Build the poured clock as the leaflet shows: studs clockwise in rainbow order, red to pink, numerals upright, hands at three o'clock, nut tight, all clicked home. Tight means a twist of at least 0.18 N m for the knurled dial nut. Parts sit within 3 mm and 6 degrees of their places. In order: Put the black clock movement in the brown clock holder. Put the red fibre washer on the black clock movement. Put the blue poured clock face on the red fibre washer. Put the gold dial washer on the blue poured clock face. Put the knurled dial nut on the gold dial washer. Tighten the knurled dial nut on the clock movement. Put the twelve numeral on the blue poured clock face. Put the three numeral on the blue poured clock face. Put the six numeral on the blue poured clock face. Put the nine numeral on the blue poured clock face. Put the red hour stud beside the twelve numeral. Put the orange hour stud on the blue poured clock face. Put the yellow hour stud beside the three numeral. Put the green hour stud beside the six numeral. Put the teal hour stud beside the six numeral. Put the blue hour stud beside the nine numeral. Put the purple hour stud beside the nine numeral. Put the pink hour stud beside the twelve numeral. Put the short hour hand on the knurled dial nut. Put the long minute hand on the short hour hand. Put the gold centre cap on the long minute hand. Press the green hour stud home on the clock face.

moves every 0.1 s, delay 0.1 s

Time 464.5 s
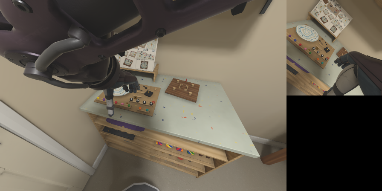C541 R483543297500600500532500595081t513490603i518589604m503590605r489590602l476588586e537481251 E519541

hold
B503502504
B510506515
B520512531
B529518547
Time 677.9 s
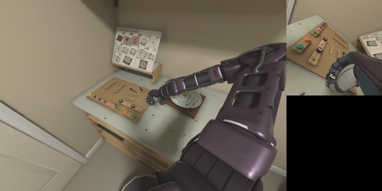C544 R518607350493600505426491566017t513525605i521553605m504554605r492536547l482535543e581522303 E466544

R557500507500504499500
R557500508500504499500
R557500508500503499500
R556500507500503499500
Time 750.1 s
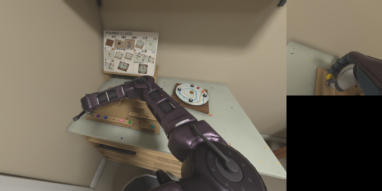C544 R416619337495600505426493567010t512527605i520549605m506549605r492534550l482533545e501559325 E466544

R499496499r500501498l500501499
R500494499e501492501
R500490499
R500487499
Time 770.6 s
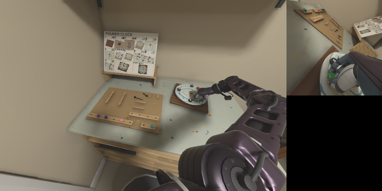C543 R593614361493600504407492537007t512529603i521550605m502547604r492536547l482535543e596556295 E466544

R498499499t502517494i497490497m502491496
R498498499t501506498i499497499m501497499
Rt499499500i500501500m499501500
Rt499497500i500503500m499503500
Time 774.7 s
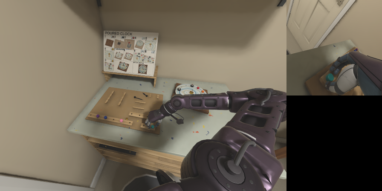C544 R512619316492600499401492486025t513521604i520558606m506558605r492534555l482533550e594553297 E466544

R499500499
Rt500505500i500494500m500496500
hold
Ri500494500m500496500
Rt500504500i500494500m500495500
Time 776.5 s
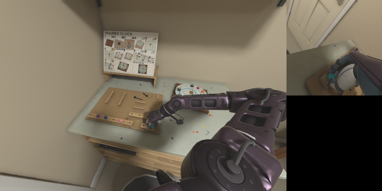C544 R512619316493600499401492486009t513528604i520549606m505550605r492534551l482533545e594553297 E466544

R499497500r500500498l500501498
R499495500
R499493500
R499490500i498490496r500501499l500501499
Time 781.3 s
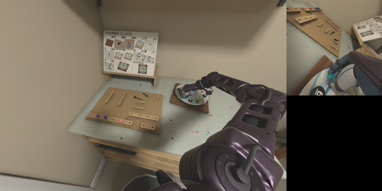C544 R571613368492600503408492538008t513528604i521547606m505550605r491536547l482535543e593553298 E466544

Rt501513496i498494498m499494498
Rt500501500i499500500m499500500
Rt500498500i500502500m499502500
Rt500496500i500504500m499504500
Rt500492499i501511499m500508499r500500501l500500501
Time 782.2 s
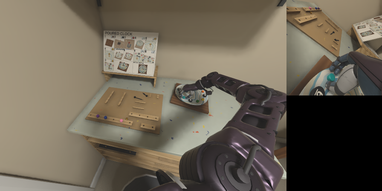C544 R571613368493600503408492537026t513520603i521559605m505559605r491535550l482534545e593553297 E466544

R499492499r500499504
R492485497500501500500t500499501r500500502
R479480493500503500500t500503500r500500502l501500501
R463480489500505500500t500505500r500500501l501500501
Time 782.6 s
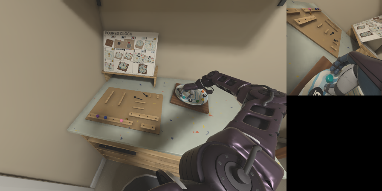C544 R569610367493600503408492538030t513516605i520558605m505558605r491534555l482533549e595553294 E466544

R452485486500506500500
R447492485500506500500l500500501
R444496484500506500500
R444498484500506501500
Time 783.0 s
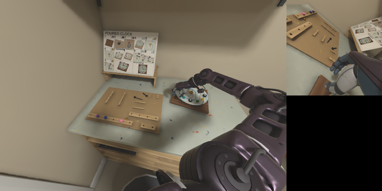C544 R548605362494600503412493547026t513520604i520558605m505558605r491534556l482533550e597552291 E466544

R444499483500506501500
R444500483500506501500
R444500484500506500500
R444500484500506500500
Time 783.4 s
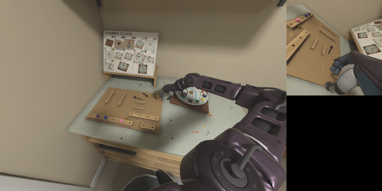C544 R529604356494600504415492553026t513520604i520558605m505558605r491534556l482533550e594551296 E466544

R444500484500507501500
R444500484500507501500
R444499484500507501500
R443499484500506500500e467499535
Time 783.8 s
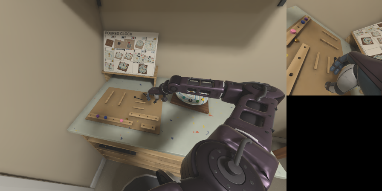C544 R507605350494600505420492560025t513520604i520558605m505558605r491534556l482533550e586552307 E466544

R444500484500506500500e462498535
R444499484500507500500e456499534
R444500483500507500500e451500533
R445500484500506500500
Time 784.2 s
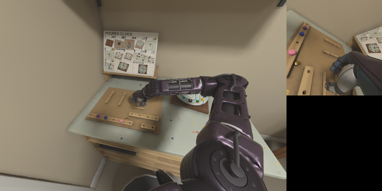C544 R485604344494600505426493567025t513520604i520558605m505558605r491534556l482533550e568551321 E466544

R445500484501506500500
R445500483501507501500
R444501483500507501500
R445504483500506500500e437505511
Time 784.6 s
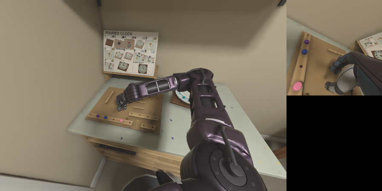C544 R463604337495600506432492573025t513520604i520558605m505558605r491534556l482533550e545553329 E466544

R447508484500506500500e438503506
R456512486501505500500e446501501
R470516490501504500500e463502499
R483513494e477502498
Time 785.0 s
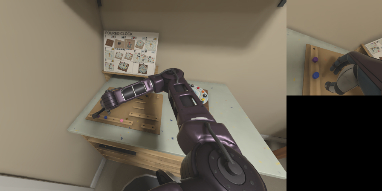C544 R444609332496600506438493578025t513520604i520558605m505558605r491534556l482533550e524554331 E466544

R494507497
hold
hold
hold
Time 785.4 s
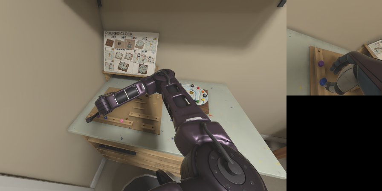C544 R441612331495600506439492579025t513520604i520558605m505558605r491534556l482533550e521555330 E466544

hold
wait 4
R501509498
R501519498500501500500
R500521498
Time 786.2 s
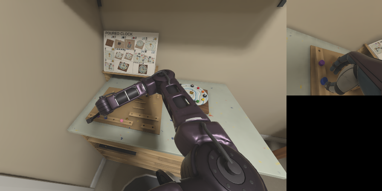C544 R442616331496600506439492579025t513520604i520558605m505558605r491534556l482533550e521557330 E466544

R499516498
hold
R500503499
hold
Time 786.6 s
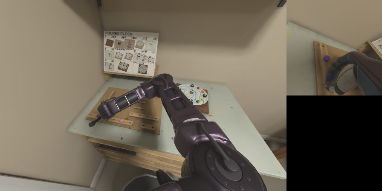C544 R441619331495600506439492579026t513520604i520558605m505558605r491534556l482533550e521560330 E466544

Rt500504500i500496500m500495500
R500500499
Rt500505500
Rt500505500i500496500m500495500
Ri500496500m500495500
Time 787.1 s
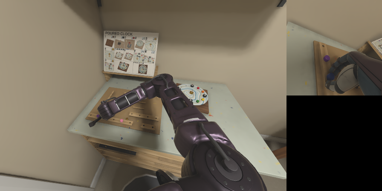C544 R442619331495600506439492579018t513524605i520555605m505554605r491534556l482533550e521560330 E466544

Rt500505500m500495500
Rt500505500i500496500m500501500
Rt500501499i500496500
Rt500507498i500498499m500496498
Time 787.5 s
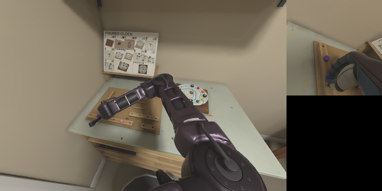C544 R442619331495600506439492579013t513526605i520551605m506552606r491534556l482533550e521560330 E466544

Rt501513495i499495498m499492497r500500498l501500498
Rt501514496
Rr500500497
Rt501512496i499495498m500494498l501500498
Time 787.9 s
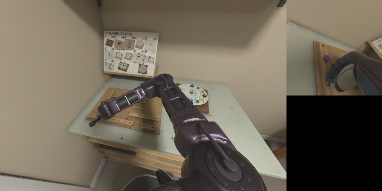C544 R442619331495600506439492579010t513528604i520551605m505550605r491534554l482533548e521560330 E466544

Rr500500498
Ri499494498r500500498l500500498
hold
Rr500500498l500500498
hold
R500498499r500500498l500501498
R500497499
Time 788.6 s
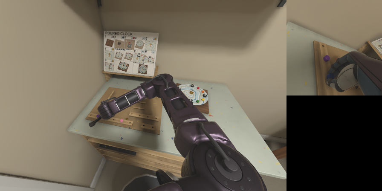C544 R442619331495600506439492579010t513528604i520551605m505550605r492533550l482533545e521560330 E466544

R499495499
R499493499r500501498l500501499
R499489499
R502485500
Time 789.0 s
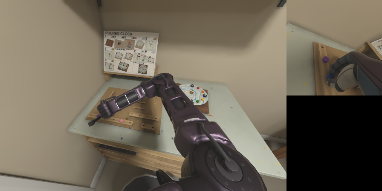C544 R441616331495600506439492579010t513528604i520551605m505550605r492534548l482534543e521558330 E466544

R512479504
R525476508e528482503
R538479513r500501499l500501499e544483502
R547485517
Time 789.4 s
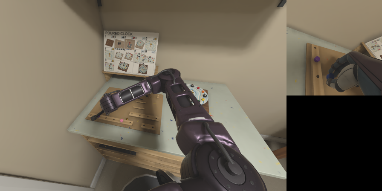C544 R450608334495600506439492579010t513528604i520551605m505550605r492534547l482535543e531552331 E466544

R552492519t501513496i498493498m500493497
R552496519t501511496i498494498r500501500
R553498518e559496485
R553499518t501512496e557495481
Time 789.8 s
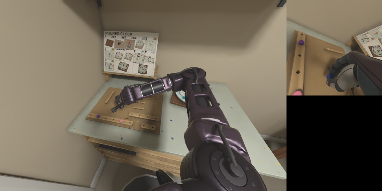C544 R471606342495600506439492579010t513528604i519551605m506550605r492536547l481535542e554551327 E466544

R553499519499500500500t501514496e554497477
R553500519i499493498e552499474
R553500520t501516494i499492497m499492496
R552500519t501517494
